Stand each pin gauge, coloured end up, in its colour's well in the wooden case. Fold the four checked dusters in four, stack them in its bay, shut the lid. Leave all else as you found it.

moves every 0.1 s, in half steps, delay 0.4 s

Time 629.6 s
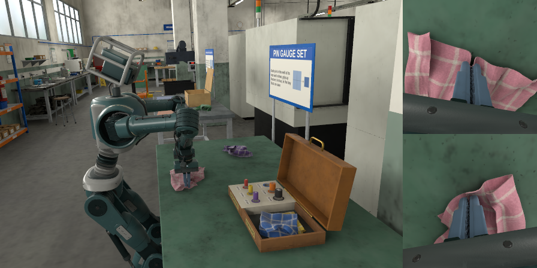C515 R475659597500600500401500485003e483564534 L468659648500600500599500515003e459578718

R511454502 L508454504
R511446502 L511446505
R513446501 L511444505
R514446502 L511444505
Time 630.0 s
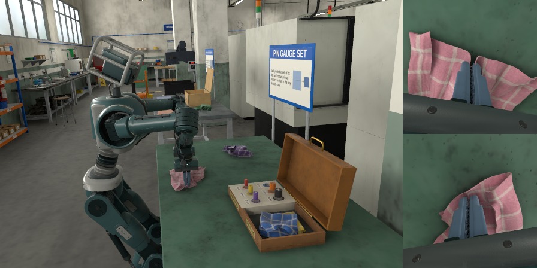C515 R475656597499600500401499484003e482561533 L468656648500600500599500515003e459575719

R517446503e487464492 L511446505
R525444504e488468496 L519446506
R533444506 L531444510
R537446508 L537444511
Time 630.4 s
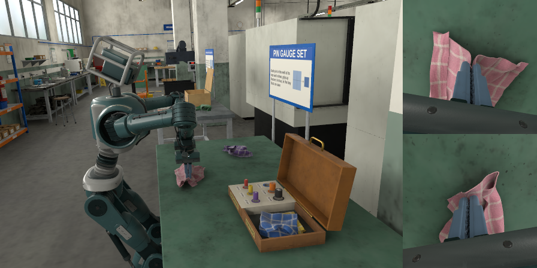C515 R477645597499600500401499484003e479555530 L471644649500600500599500515003e457569721

R540446509 L537444511
R540446509 L535444512
R540446509 L538444512e494470499
R538444510 L538446512
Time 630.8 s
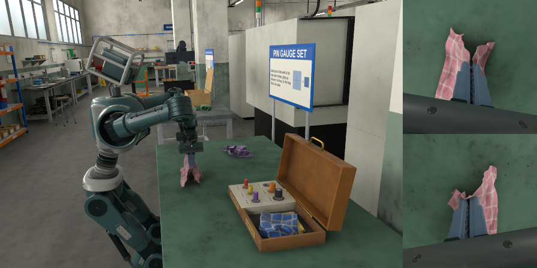C515 R483633598499600500401499484003e477549529 L476632651500600500599500515003e455563722

R540448509 L538448512
R550466509 L547466511
R558486510 L558484510
R564496511e513502530 L564496511
